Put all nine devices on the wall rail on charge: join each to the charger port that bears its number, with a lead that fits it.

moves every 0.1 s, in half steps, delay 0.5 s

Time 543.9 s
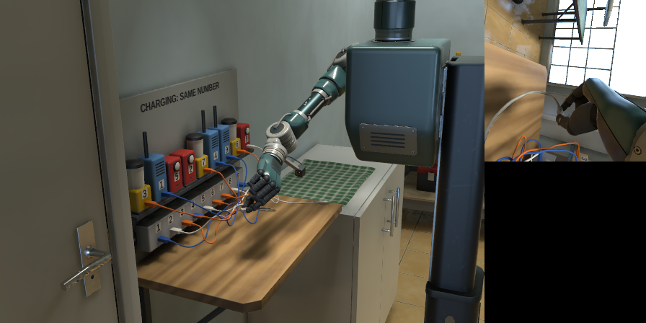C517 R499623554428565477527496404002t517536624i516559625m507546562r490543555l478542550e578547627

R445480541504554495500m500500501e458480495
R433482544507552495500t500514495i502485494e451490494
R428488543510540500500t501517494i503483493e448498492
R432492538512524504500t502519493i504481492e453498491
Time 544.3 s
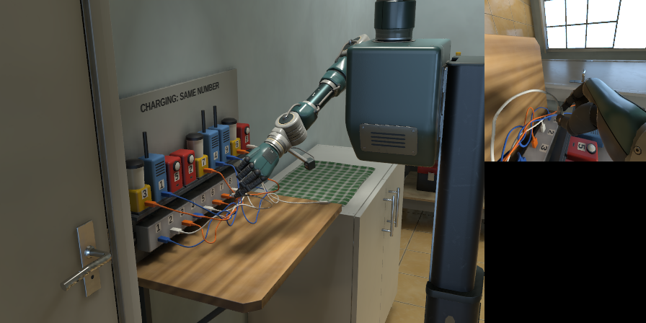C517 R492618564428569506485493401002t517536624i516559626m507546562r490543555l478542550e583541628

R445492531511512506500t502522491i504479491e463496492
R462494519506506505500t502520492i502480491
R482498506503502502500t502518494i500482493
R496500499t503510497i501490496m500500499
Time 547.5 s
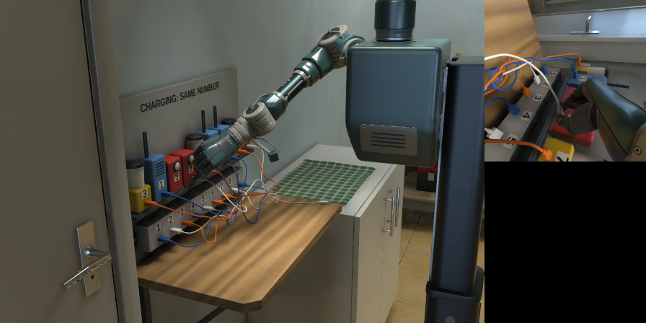C517 R466613583433567533456500410001t517536624i516559625m507545563r490543555l478542550e566534625

R497500508t504535481
R494500508503496500500
R490498510
R487498510
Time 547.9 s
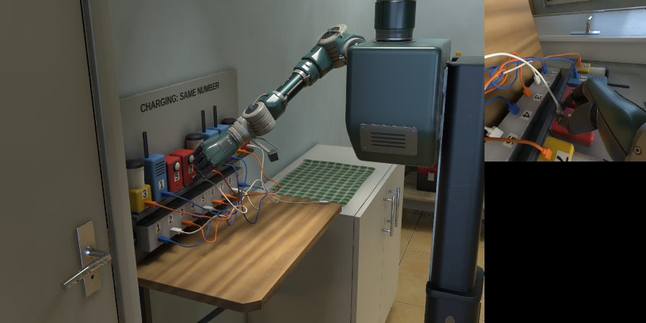C517 R466613583433567532458501409000t517537624i517558625m507546563r490543556l478542551e565533625

R486498512
R484498513t502533482i508464479r500500499
R482500514
R482500514
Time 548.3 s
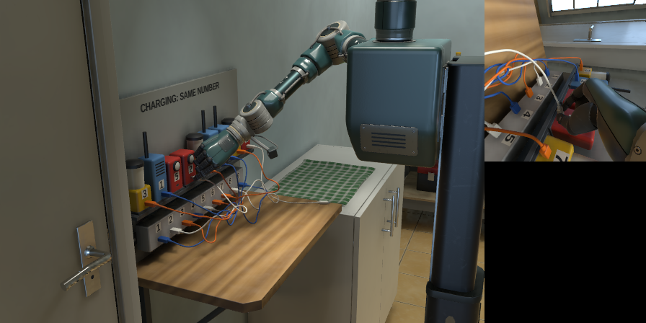C517 R466613584432568528465503406000t517538623i516558625m507546563r490543556l478542551e565531625

R484500510t499532484i508462479
hold
hold
hold
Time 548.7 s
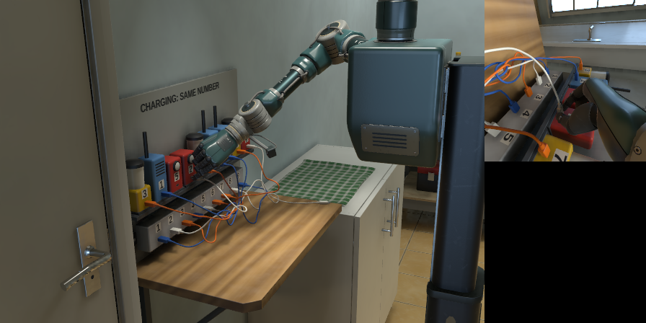C517 R465613584432568527465503406000t519539623i516559626m507546563r490543556l478542550e564531624

R491502508t498531483i508461477
R490502510
R487502510
hold
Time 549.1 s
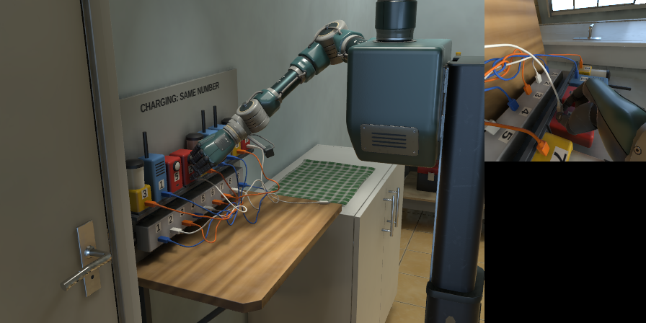C517 R464613585432568528465503406000t519539623i516560626m507546563r490543556l478542550e563531624

hold
R495502503
R501502498t498524489i506469485
R501502498t499509497i502489497
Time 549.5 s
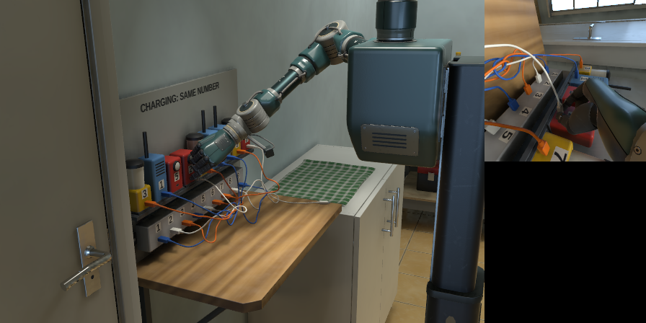C517 R464613585432568528465503406000t519539623i516560626m507546563r490543556l478542550e563531624

Rt501500500i500501500
R500500500t501499500i500501500
Rt501499500i500501500
Rt500498500i500501500
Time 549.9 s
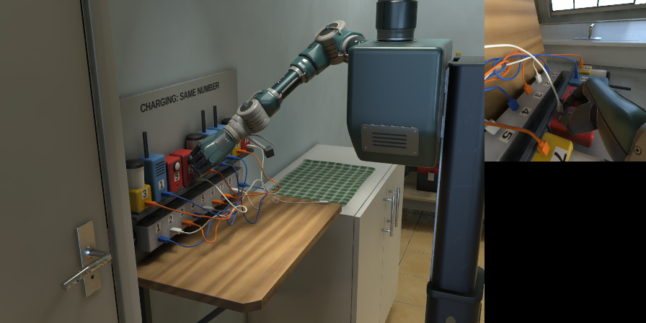C517 R464613585432567528465503406000t518539623i516560626m507546563r490543556l478542550e563531624

Rt499495500i500503499m500500502r500499502l500499501
Rt498493500m500501504l501497503
Rt497494501m499499505r500499505l500499504
Rt496495501i499500500m499498507l501499503
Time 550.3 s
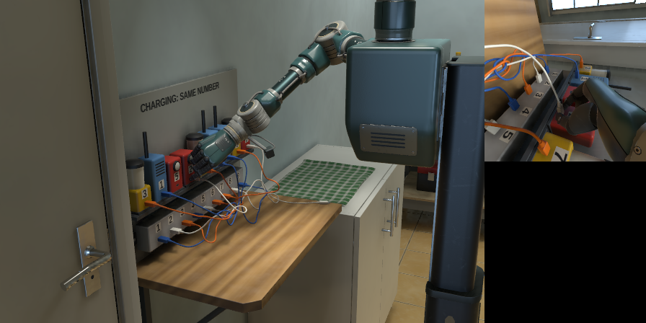C517 R464613585432567528465503407002t519537623i515562626m507546563r490543556l478542550e564531625

Rt496496501r500499507l501500506
Rt496496501i500499500m500499504
Rt496496501i500499500m500500502r500499504
Rt495496501m500500502
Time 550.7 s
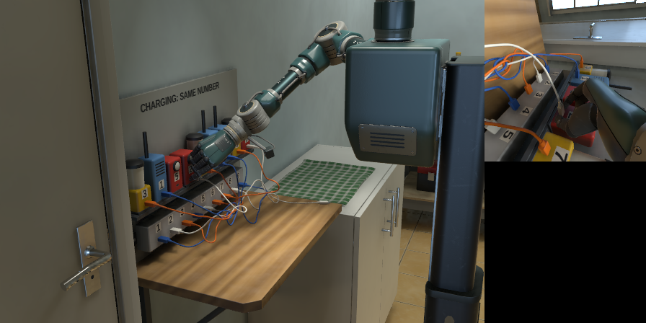C517 R464613585432567529464504407009t518532623i515565625m507546567r490542558l478539553e564531625

Rm500500502l500500501
R500498500
R504494498t495496500
R509486495
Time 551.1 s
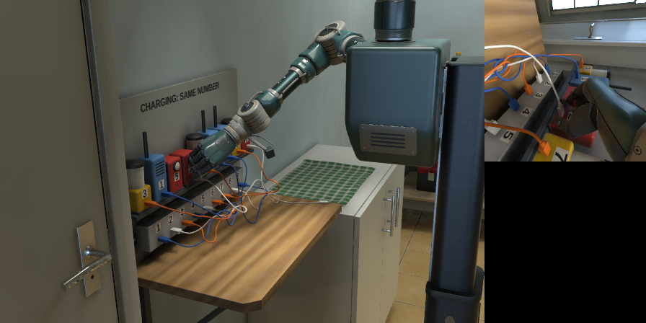C517 R464613585432567529464504407009t517530624i515565626m506543572r490541565l479539558e564531624

R519478489t496497500
R534472483t499496500i500502500
R554470479492496501500t502499500
R575474475485492503500t503500500i500502500
R594480480480480510500
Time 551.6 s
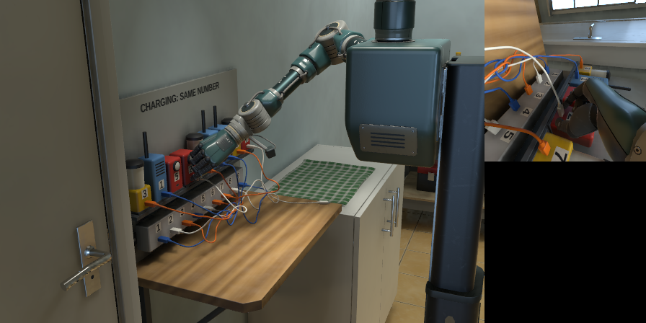C517 R465613585432567529464504407011t514528625i515565626m506543574r490540566l479539560e564531625

R605486486478468515500t502501500
R610494500482456516500
R610500513492446517500
R604506526502442514500
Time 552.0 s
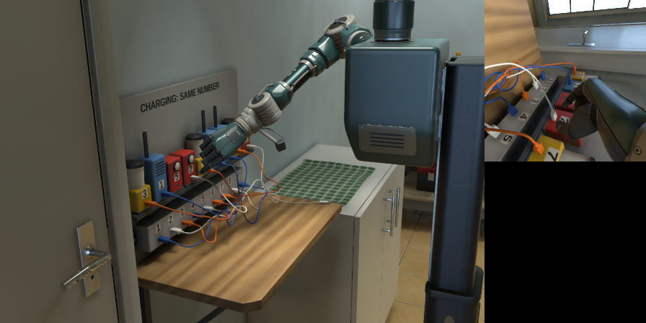C517 R474607582431568525466499406015t513525625i515566626m506543574r490540566l479539560e571527626

R600510535508440509500
R597514545513442503500
R593514550515444497500e523510493
R581512546515442491500
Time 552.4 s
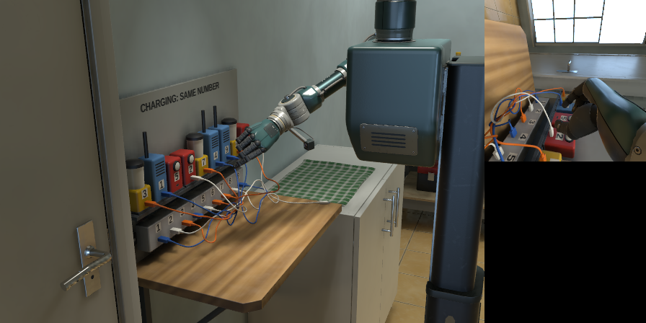C517 R497604579421562496492484402015t515526625i515567626m506543574r490540566l479539560e599537627

R569510542511440489500
R556510536509440489500
R546510531510440490500
R539510531511438493500
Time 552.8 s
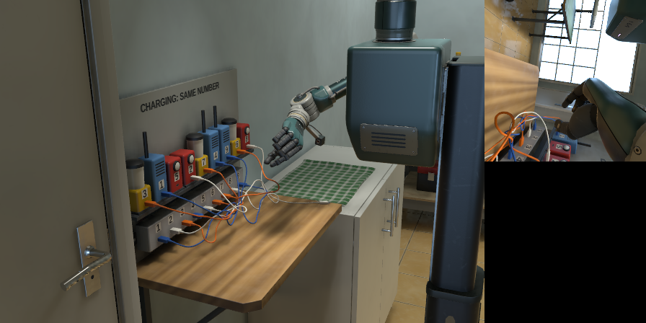C517 R518606587426558467535491407015t515526625i515567626m506543574r490540566l479539560e613540624

R536512528509438495500
R532512528508440496500e443502511
R527512527508440496500
R525514527508438499500
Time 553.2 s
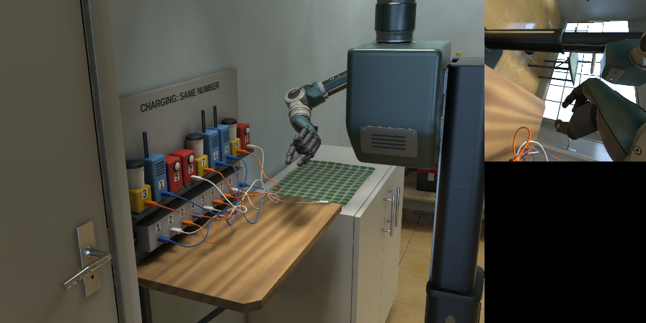C517 R534609595449565444571494429015t515526625i515567626m506543574r490540566l479539560e610540625

R522514527508438499500
R521514525507438501500
R521516525507438501500
R520518526504438501500
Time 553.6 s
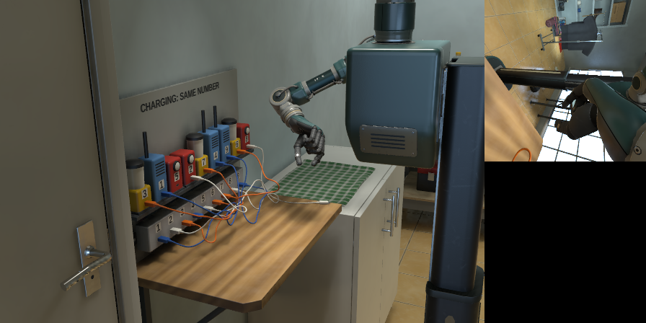C517 R542611601479570431594495467015t515526625i515567626m506543574r490540566l479539560e598539627

R520520526504440501500
R521520525504440501500e476494499
R521522525503440502500
R520524523502440501500
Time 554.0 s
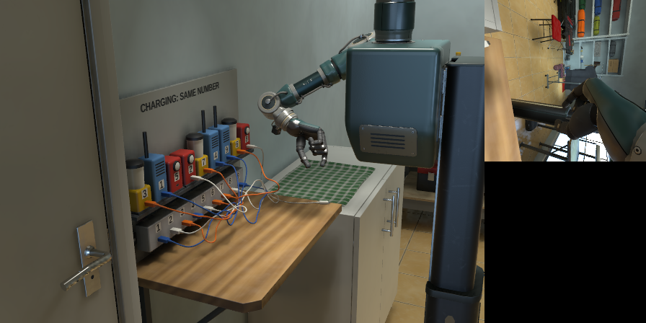C517 R549615608515573433598496517015t515526625i515567626m506543574r490540566l479539560e587539628

R520526523500440500500
R518526522500440500500
R518526522500440500500
R518530519500440500500
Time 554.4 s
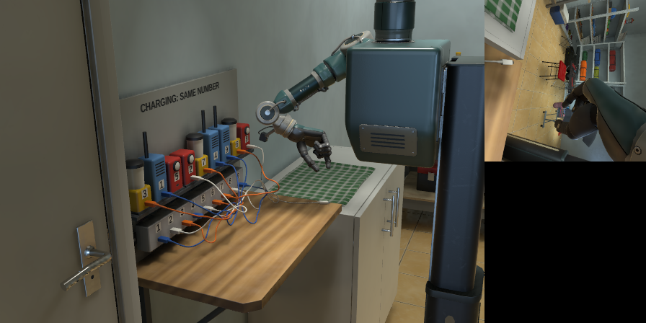C517 R554619614538574445584496554015t515526625i515567626m506543574r490540566l479539560e583538628

R516532518500440500500
R512532517498440499500
R508536519500440497500
R500542523500440497500e530542498
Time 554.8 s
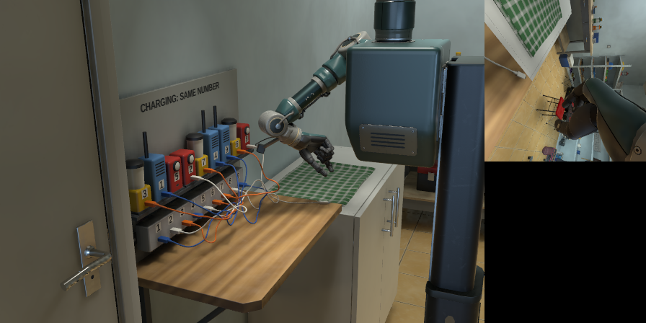C517 R559625620558574467552497585015t515526625i515567626m506543574r490540566l479539560e582539628

R492546527499442494500e530550498
R487552533501448493500e512540497
R477554533502456494500e492532497
R476546527502474497500
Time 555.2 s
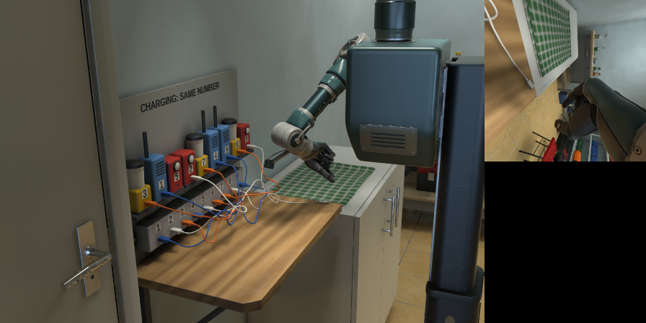C517 R562632626568573495509498600015t515526625i515567626m506543574r490540566l479539560e583540628

R481532521
R490516510
hold
R502498497500500500500
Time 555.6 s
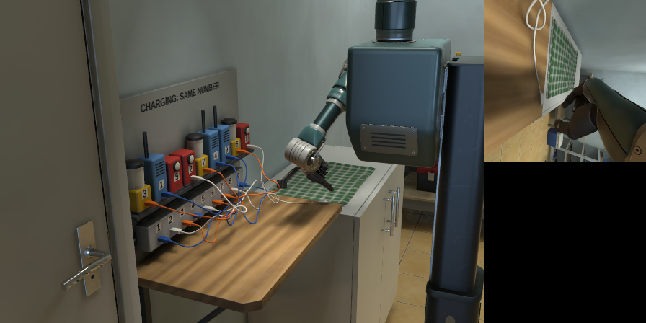C517 R560643634569569523469500595015t515526625i515567626m506543574r490540566l479539560e586548628

hold
hold
R504514498
R506528499
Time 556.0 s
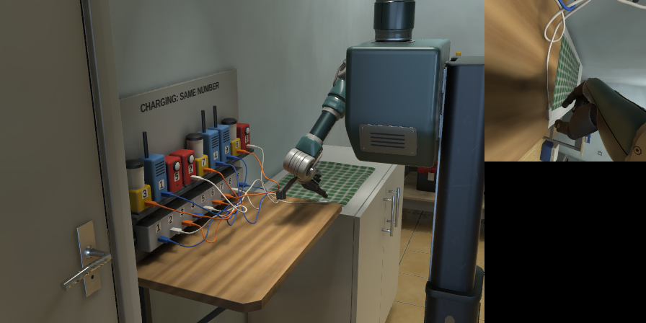C517 R557649638568568528461500592015t515526625i515567626m506543574r490540566l479539560e582552627

R504528498
R501520496
R500514497
R500510497
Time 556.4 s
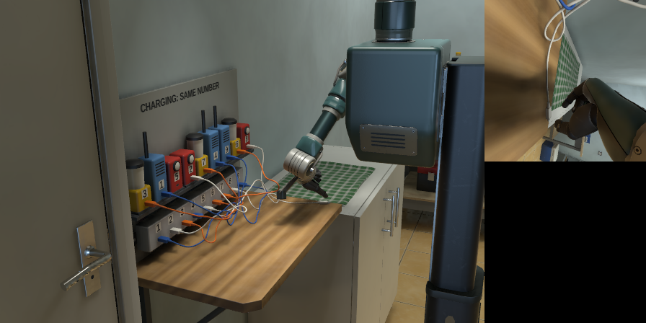C517 R557649638568568528461500592015t515526625i515567626m506543574r490540566l479539560e582552627

R501506498
hold
hold
Rt501504500i500497500
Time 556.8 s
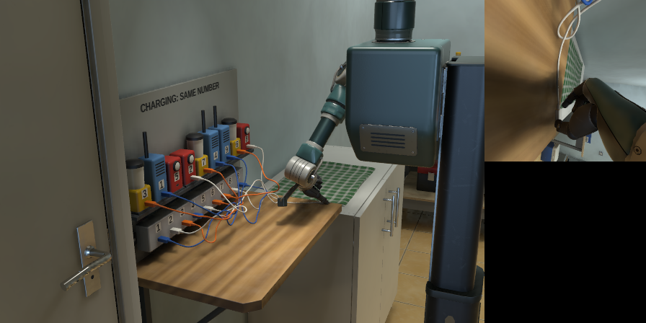C517 R558655638568568528461500592015t515526625i515567626m506543574r490540566l479539560e580555626

Rt501506500i501495500
Ri501494500
Rt501506500i501493500
Rt501505500i501492500
R504502495t501505500i501491499
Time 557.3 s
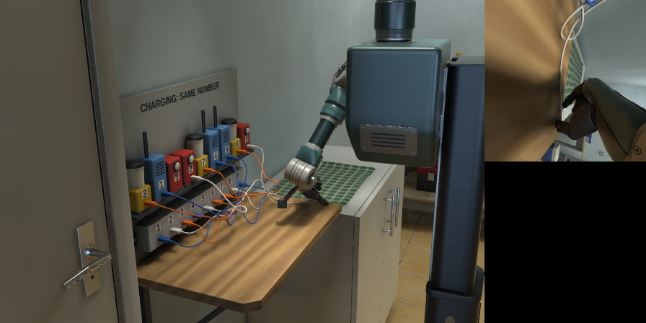C517 R557656638568568528461500592014t514526625i515567625m506543574r490540566l479539560e579556626

Rt500506500i501490499
Rt500501500
Rt501510496i502485495m500500499r500500499l500500499
Rt503520492i505477490m500500497r500500497l500500497
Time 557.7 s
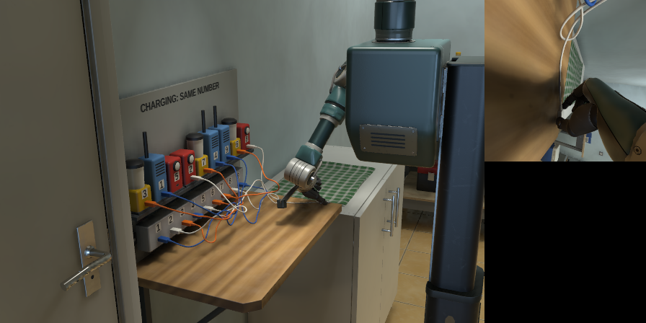C517 R557655638567568529461499592007t514532625i515564626m506543574r490540566l479539560e579556626

Rt504527488i506472486
Rt503524490i503472487m500500497r500500497l501500497
Rm500500497r500500497l501501498
Rt508522491m500500497l501501498
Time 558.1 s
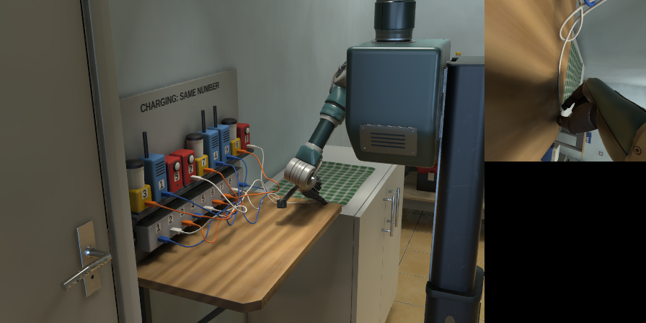C517 R557655638567568529461499592003t514534625i515560627m506543574r490540566l479539560e579556626

Rm500500497r500500497l500500498
hold
Rm500500497r500501497l500500498
hold
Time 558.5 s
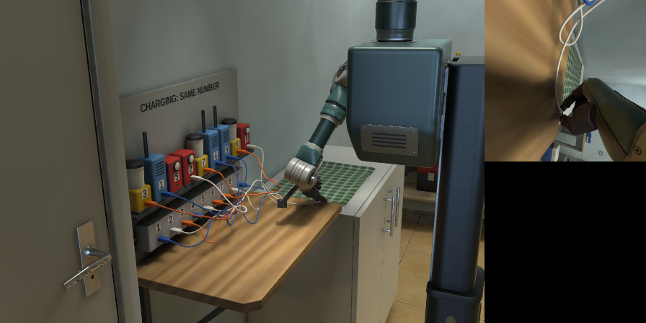C517 R557655639568568529461499592000t510539623i517555625m506543570r490540562l479540556e578556626

Rt507523491m500500497l500501498
Rr499501499
hold
Rm500501498r499501499l500501499
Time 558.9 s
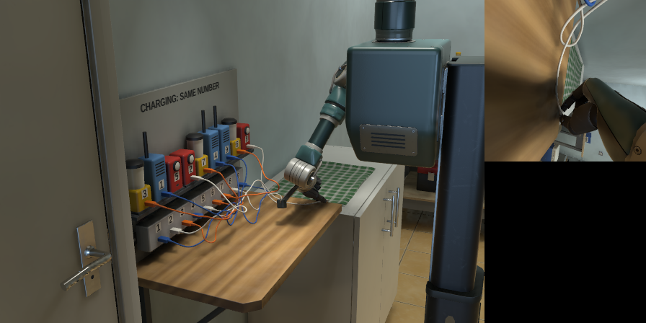C517 R557655638568568529461499592000t510538623i517556626m506544567r491540559l479540554e579556626

hold
hold
hold
hold
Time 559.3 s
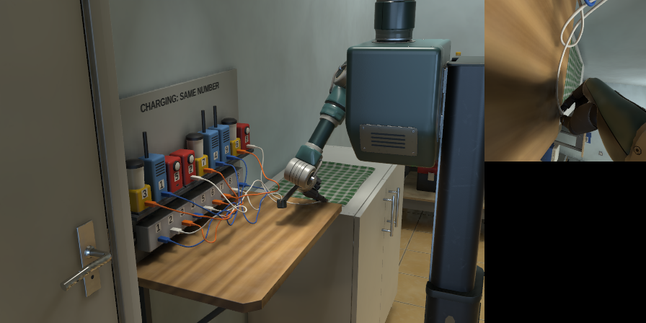C517 R557655638568568529461499592000t508538623i517556626m506544564r490541557l479541552e579556626

hold
hold
hold
hold
